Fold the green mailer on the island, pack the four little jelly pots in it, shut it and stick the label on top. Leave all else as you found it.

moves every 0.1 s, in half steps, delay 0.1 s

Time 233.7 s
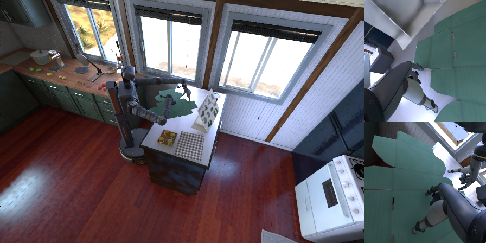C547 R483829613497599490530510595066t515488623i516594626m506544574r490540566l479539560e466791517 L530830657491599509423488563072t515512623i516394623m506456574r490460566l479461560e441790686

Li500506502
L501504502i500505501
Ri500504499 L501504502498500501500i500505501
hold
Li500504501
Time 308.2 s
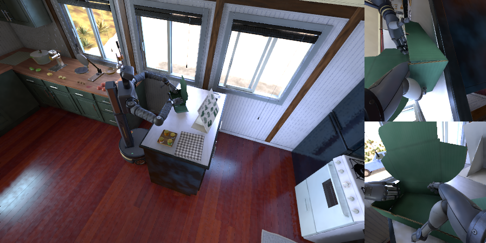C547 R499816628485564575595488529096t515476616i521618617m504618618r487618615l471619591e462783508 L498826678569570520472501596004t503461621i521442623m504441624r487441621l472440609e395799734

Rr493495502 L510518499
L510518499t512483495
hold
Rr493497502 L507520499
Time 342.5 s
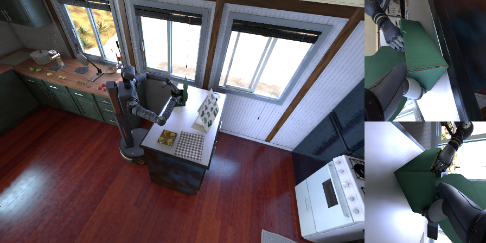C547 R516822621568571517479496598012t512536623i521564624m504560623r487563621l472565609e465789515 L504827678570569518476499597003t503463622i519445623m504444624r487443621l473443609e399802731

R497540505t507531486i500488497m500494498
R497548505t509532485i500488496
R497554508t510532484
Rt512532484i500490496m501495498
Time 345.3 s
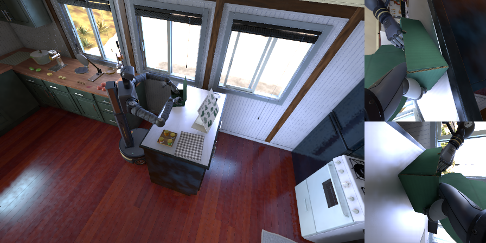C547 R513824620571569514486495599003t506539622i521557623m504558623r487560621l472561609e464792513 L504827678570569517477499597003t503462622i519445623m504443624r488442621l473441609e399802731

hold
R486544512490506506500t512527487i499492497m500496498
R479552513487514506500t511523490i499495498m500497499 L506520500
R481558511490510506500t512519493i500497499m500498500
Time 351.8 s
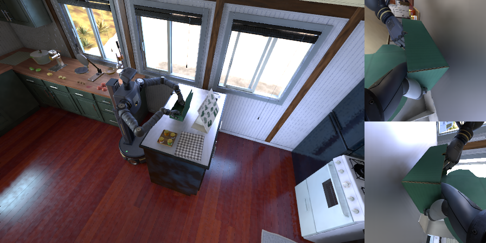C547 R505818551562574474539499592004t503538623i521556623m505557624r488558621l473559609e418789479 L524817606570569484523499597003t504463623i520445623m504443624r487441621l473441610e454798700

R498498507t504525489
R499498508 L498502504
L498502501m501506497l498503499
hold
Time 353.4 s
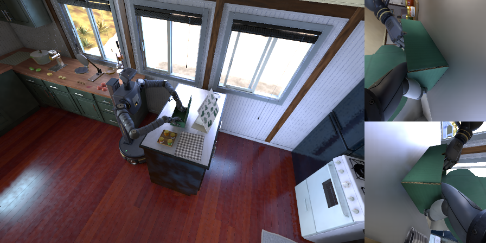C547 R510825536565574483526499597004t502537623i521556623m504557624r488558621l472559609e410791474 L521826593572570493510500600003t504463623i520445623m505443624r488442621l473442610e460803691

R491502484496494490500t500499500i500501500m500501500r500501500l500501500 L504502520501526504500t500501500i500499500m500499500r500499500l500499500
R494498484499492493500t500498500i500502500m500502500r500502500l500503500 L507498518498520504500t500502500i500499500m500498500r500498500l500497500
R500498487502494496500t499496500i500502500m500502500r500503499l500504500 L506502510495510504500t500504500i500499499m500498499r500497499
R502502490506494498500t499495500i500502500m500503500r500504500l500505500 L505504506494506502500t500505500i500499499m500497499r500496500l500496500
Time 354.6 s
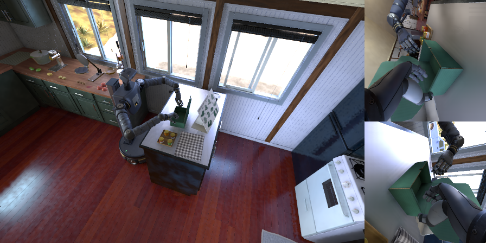C547 R498805534563577500514489598043t514518624i521577625m504576625r488576622l473579609e401784468 L513805599556578473531511594043t515482624i521423625m504425625r488424621l472421609e458793698

R472468416507498518500 L514468586500504518500e481488527
R477474409507498518500t501500500 L520476591502502517500
R480476409509498516500 L522476590502502517500
R481478414507498515500 L519478584502502517500
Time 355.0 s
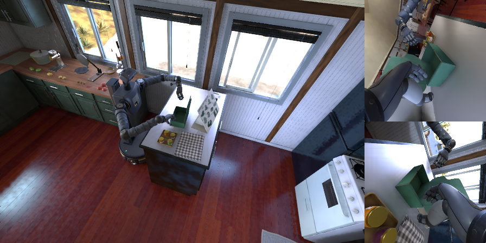C547 R490797517553585506514484598044t514517624i521577625m504576625r488577622l473579609e394782465 L514797617545585471531516594044t515483624i521424625m504424625r488423621l472421609e453789705

R483482428505498512500 L517480572500502516500
R490488458502498509500 L510490542
R498496486 L503496513
L501500502
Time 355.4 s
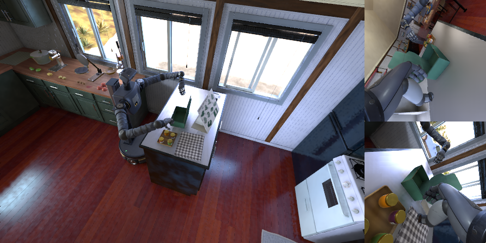C547 R486793503545588511513481597044t515517624i521577625m504576625r488577622l473579609e392782464 L517793631535589470531519593045t515483624i521424625m504424625r488423621l472421609e452788706

hold
hold
hold
R499500498 L497500500
L497498500
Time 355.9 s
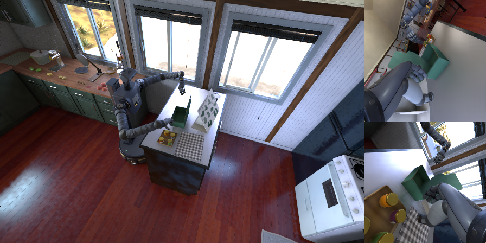C547 R486793502545589511514482597044t515517624i521577625m504576625r488577622l473579609e392781465 L517793632535589471530519593045t515483624i521424625m504424625r488423621l472421609e452788706

hold
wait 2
Rt500499501i500502501m500501501
Rt500493502i500509502m500505502r500494498l500498500
Rt500483501i501517501m500514501r501478487l502484497
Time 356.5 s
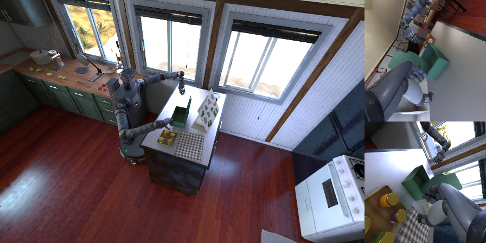C547 R486793502545589511514482597046t515516625i521578626m504577625r488577622l473579609e392781465 L517793632535589471530519593045t515483624i521424625m504424625r488423621l472421609e452788706

Rt500476499i502524498m501523500r502466468l506464482
Rt500478497i502517498m502524499r502472453l506462460
Ri502511498r502486463l503479459
Ri501504499l500495472
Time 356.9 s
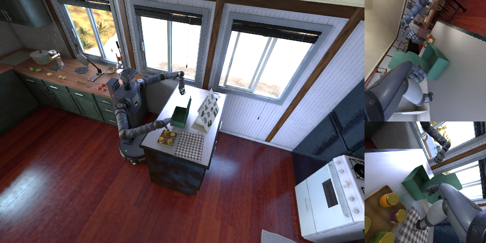C547 R486793502545589511514482597096t515491624i523603625m506603626r490540580l479538580e392781465 L517793632535589471530519593045t515483624i521424625m504424625r488423621l472421609e452788706

Rr500500496l500501490
Rr500501495l501500495
R500500500500504500500t500511502i500494501m500494500l501501497
R503506500501516504500t500517502i500488501m500488500r500500497
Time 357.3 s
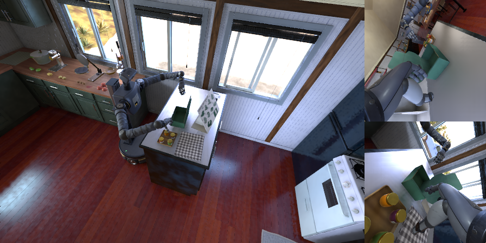C547 R486793502545589510514482597096t515488623i524604625m506606625r490540568l479538561e392781465 L517793632535589471530519593045t515483624i521424625m504424625r488423621l472421609e452788706

R504512499502528509500t500515501m500488500
R507514499502532511500t500510500i500494499m500488500
R507514499502532511500t500503500i500493499m500495500
R507512499501532510500t500503500i500498500m500495500e490488498
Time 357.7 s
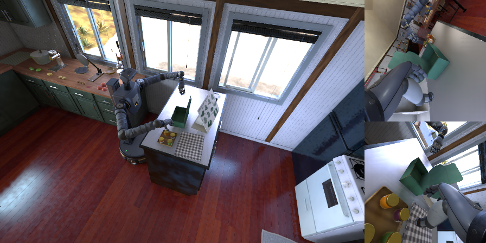C547 R487796502540592503534482592071t515506625i524592626m506591625r490540566l479539560e390781464 L517793632535589471530519593045t515483624i521424625m504424625r488423621l472421609e452788706

R507514499501532510500i500497500m500496500
R507512499502532509500t500503500i500501500m500498500
R509514498504532510500t500499500i500501500m500499500
R509514498502532511500t500502500i500500499m500498500
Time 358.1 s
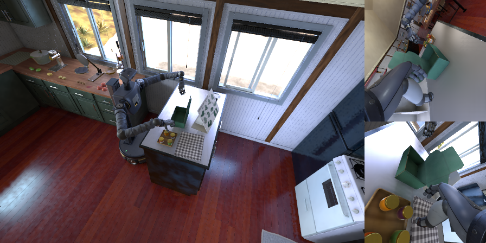C547 R489799501533594495557484581065t515508625i524589626m506587625r490540566l479539560e389779463 L517793632535589471530519593045t515483624i521424625m504424625r488423621l472421609e452788706

R508514501501532510500t501512499i500494500m500493499r500500498l500500498
R507514499501532510500t500499500i500500499m500499500r500500499l500500499
R507514499502532511500t500497500i500498500r500500501l500500501
R509514498502532511500r500500501l500500501
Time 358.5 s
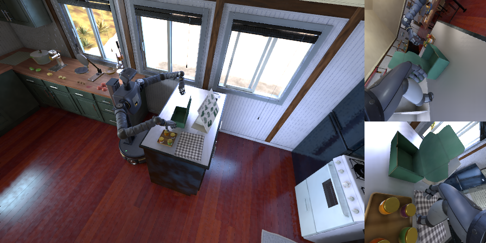C547 R490802501523597490576489564058t515512625i524587625m506584625r490540565l479539558e390778464 L517793632535589471530519593045t515483624i521424625m504424625r488423621l472421609e452788706

R509514498501532510500i500499500
R509514498501532510500t500499500
R509514498502532511500e517488507
R509514498502532511500e517488507
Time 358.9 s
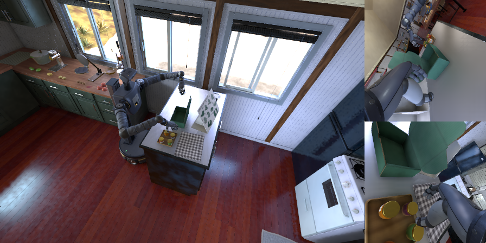C547 R492806500512598487590495544063t515508625i524586625m506586625r490540566l479539559e393777465 L517793632535589471530519593045t515483624i521424625m504424625r488423621l472421609e452788706

R507510499502528509500e518488508
R503508500501516504500e510494505
Re504500502
hold
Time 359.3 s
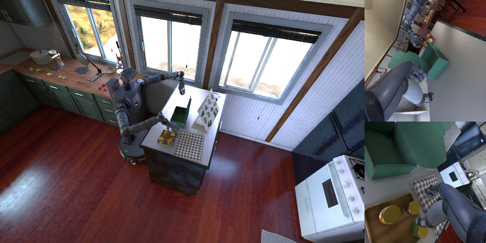C547 R493808500504599487596500528063t515508625i524586625m506586625r490540566l479539559e396775466 L517793632535589471530519593045t515483624i521424625m504424625r488423621l472421609e452788706

hold
hold
R498532501
R496562501
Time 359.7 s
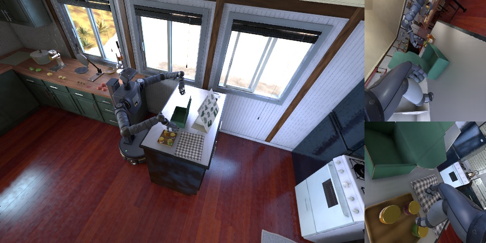C547 R493808500505599487596500528063t515508625i524586625m506586625r490540566l479539559e396775466 L517793632535589471530519593045t515483624i521424625m504424625r488423621l472421609e452787706

R496562501
R499546498t500503500i500497500m500498500
R500532500t500505500i500496501m500497500r500500499
R498520501t500502500m500497500r499500500
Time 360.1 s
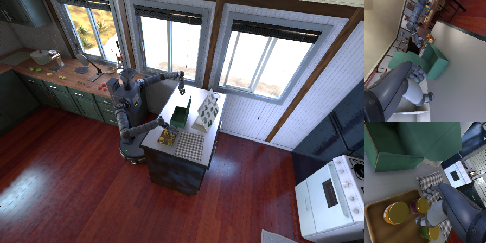C547 R492821500504599487596500529061t515509625i524584625m506585625r490540566l479539559e395780466 L517793632535589471530518593045t515483624i521424625m504424625r488423621l472421609e452787706

R498510501t500509500i500490500m500490500r499500500
R500504500t500511500i500489500m500488500r500500501
R502502499i500488500m500488500
R500504500t500505500i500494500m500504500
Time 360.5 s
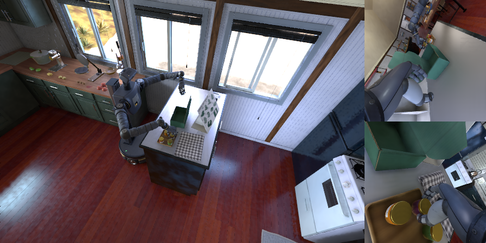C547 R492823500504599487596500529042t515518625i524574626m506575626r490540566l479539559e395781465 L517793632535589471530519593045t515483624i521424625m504424625r488423621l472421609e452787706

Rt500508498i499496498m500496498r500500499l500500499
R499506498t501519496i499493498m500491497r500500497l500500497
Rt503526493i499488497m500486496l501500497
Ri499487497r500500497
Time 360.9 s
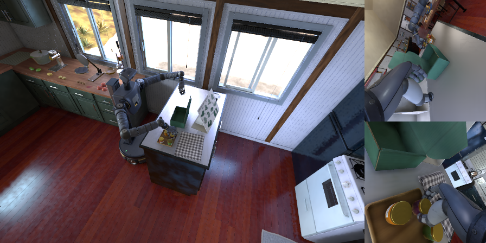C547 R492823500505599487596499529040t515519624i524573625m506574625r490540565l478539558e395781465 L517793632535589471530519593045t515483624i521424625m504424625r488423621l472421609e452787706

Rt503526493i498486497m500486496r500500497l501501498
Ri498486497r500500497l501501498
R500496500r500500497l500500498
R500460500r500500497l500500498
R500418500t502522495i499488498m499488497l500500498e505468503
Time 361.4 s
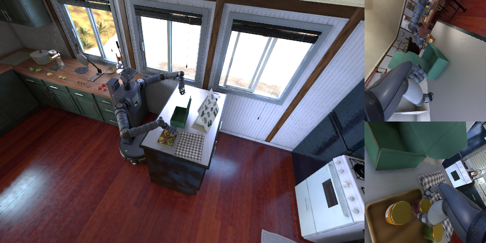C547 R492823500504599486596500529039t515519624i524573625m507574625r490540561l479540555e395781465 L517793632535589471530519593045t515483624i521424625m504424625r488423621l472421609e452787706

R501394504500506500500t502525494i498487497r500501497l500501498e512454508
R503398519500510500500t501522495i498488498m500489497l500501498
R513434552500514500500t502525494i498487497m500488497
R524474583500516500500t502526493m500487496r500501499l500501499
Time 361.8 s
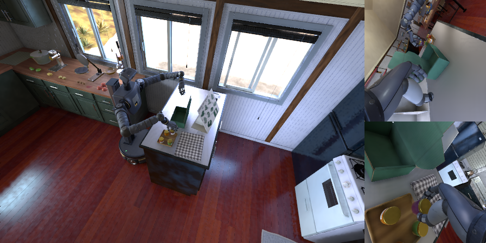C547 R492804501504599487597500525039t516519624i524573626m506574625r490541558l479541552e397773467 L517793632535589471530518593045t515483624i521424625m504424625r488423621l472421609e452788706

R528496597498518501500
R528498600498518501500r499501499
R527498601499516498500r499501499e570480553 L498500501
R525498600499516498500e567476559
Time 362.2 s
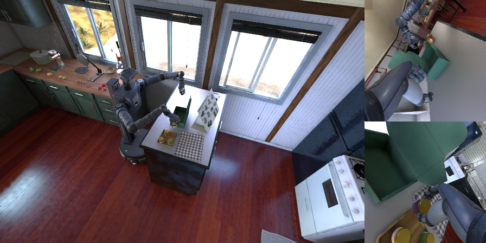C547 R498800521501599486599501512039t516519624i524572626m506573625r490541557l478542551e411769476 L517793632535589471530518593045t515483624i521424625m504424625r488423621l472421609e452788706

R525498600500516500500e567480566
R527500601502516499500e566482573
R527500601502516499500e561482580
R525498600500516500500e558486585
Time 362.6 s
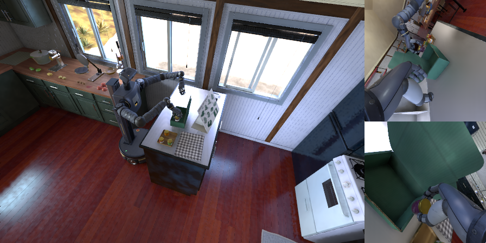C547 R504800543500599486600500500039t516519624i524572626m506574625r490542556l478542551e426764490 L517793632535589471530518593045t515483624i521424625m504424625r488423621l472421609e452787707

R525498600500516500500e555486595
R528498600499516498500
R527500598499516498500
R524506595500516500500
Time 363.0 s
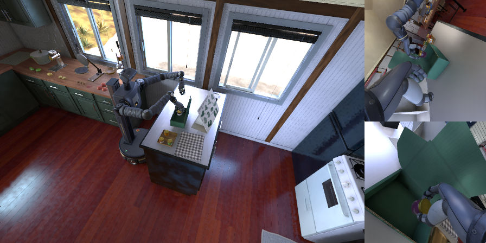C547 R510800565498599486599500487039t516519624i524572626m506574625r490542556l478542551e438762510 L517793632535589471530518593045t515483624i521424625m504424625r488423621l472421609e452788706

R520532578502514499500
R514560556500508497500e519528555
R508580528500504500500e511534525
R502584506e508538506
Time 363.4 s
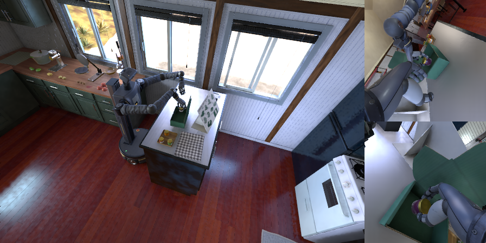C547 R514808582497599486597500478039t516519624i524572626m506574625r490542556l478542551e444765528 L517793632535589471530519593045t515483624i521424625m504424625r488423621l472421609e452788706

R499570498e503538492
R497550497e503526495
R499526498
R500512500t501520496i499490498m500490497r500501500
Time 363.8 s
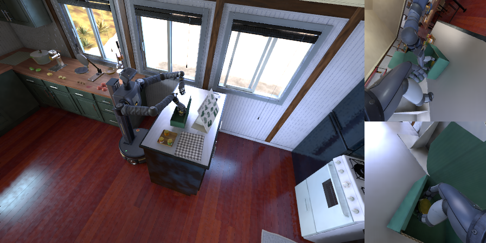C547 R515823583496599486597500477039t516519624i524572626m506574625r490542556l478542551e445772529 L517793632535589471530519593045t515483624i521424625m504424625r488423621l472421609e452787707

R500510500500500500500t500507499i500497499m500497499
R499512498t500499500i500501500m500501500r500499500
Rt500498500i500502500m500502500r500499500
Rt500497500i500503500m500503500
